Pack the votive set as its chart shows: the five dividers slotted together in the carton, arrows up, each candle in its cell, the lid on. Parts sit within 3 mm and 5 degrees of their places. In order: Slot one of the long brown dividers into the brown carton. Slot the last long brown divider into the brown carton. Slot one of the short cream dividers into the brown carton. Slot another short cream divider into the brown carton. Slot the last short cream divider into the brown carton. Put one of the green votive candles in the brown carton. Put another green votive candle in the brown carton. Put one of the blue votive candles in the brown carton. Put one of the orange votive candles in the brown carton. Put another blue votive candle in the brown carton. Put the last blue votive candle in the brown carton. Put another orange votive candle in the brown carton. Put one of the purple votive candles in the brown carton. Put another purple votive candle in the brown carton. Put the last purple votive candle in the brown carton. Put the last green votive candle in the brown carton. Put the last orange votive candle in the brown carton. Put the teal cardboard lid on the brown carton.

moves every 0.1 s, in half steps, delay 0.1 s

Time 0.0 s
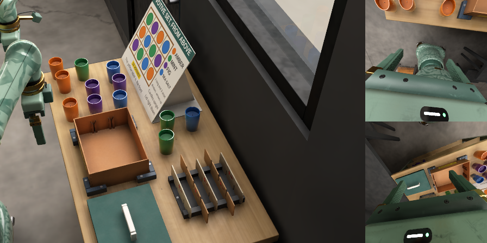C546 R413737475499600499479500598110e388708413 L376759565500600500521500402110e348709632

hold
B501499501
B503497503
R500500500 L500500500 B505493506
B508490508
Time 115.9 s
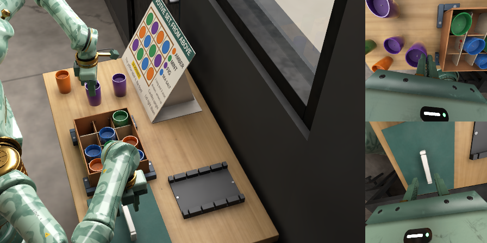C546 R466790448500600500594500533040e446738377 L431781558501600500508500400004e380710607

L484462413
L483486404
L485500408
L487506418
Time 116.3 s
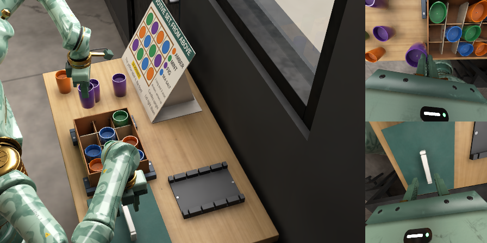C546 R466790447500600500594500533040e446738377 L428775539500600500508500400004e389703595

L490512444
L493516466
L497512486
hold
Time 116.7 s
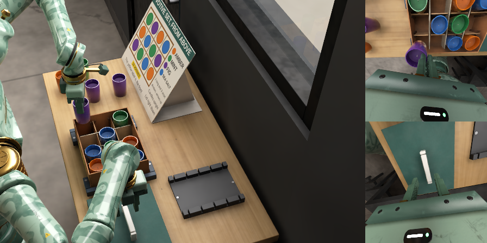C546 R466790448500600500594500533040e446738377 L427778528500600499508499400004e394702590

hold
hold
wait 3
L500516497501500501500
L503536497
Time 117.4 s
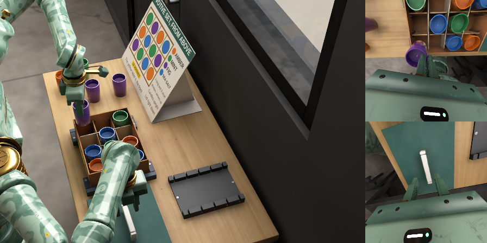C546 R466790447500600500594500533040e446738377 L427780528500600500508500400004e395703589

L503552497
L500560500
L500560500
L500552500
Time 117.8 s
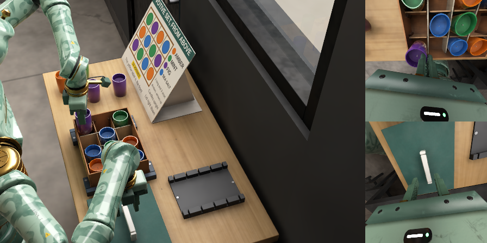C546 R466790447500600500594500533040e446738377 L427791528499600500508500400004e400711589

L500542500
L499532499
L497518500
L499506501500500500510
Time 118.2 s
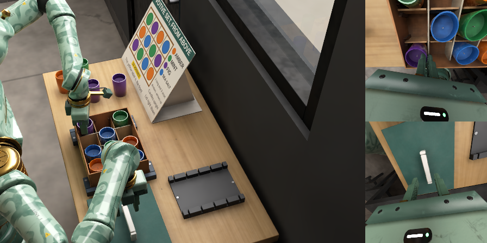C546 R466790447500600500594500533040e446738377 L427800528499600500508500400004e402716589

hold
hold
hold
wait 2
L499468501
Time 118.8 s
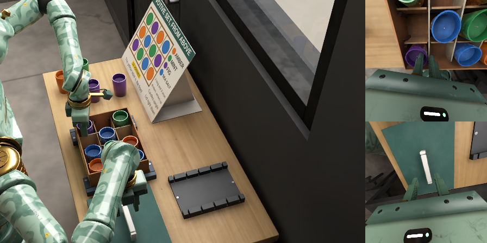C546 R466790447500600500594500533040e446738377 L428800528499600500508500400014e402716589

L497440509500502500500
L495438537500508500500
L496450565500516500500
L495470586500520500500
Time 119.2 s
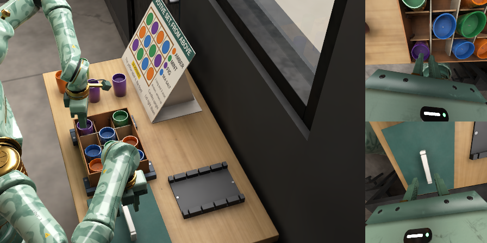C546 R466790447500600500594500533040e446738377 L427789533500600500504500400014e394709595

L495488595500520500506
L495498598500520500500
L495500598501522499500
L495502598503522500500
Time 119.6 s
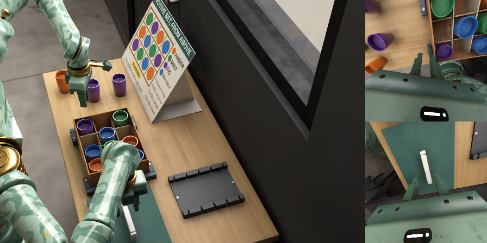C546 R466790447500600500594500533040e446738377 L426787556501600499486499401020e379714609

L494502596501520501500
L495506589500518500500
L496510576501516499500
L497514552503512500500
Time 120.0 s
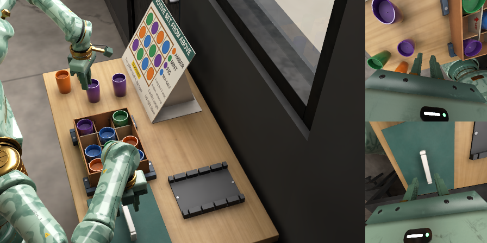C546 R466790447500600500594500533040e446738377 L425788573501600499474499404020e367720617

L498516528501508501500
L499512513
L499504504
hold
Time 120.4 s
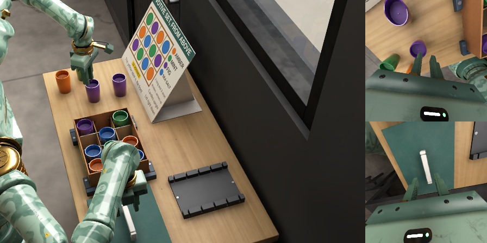C546 R466790447500600500594500533040e446738377 L425790579500600499469499405020e365723618

hold
hold
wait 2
L500526500
L500552500
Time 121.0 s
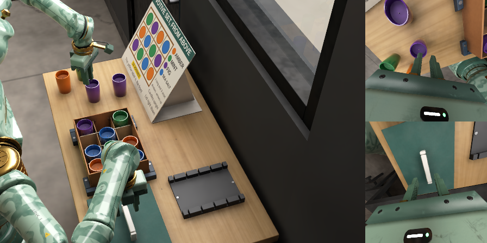C546 R466790447500600500594500533040e446738377 L425792579500600500469500405020e366724618

L500554500
L500538500
L499518499
hold
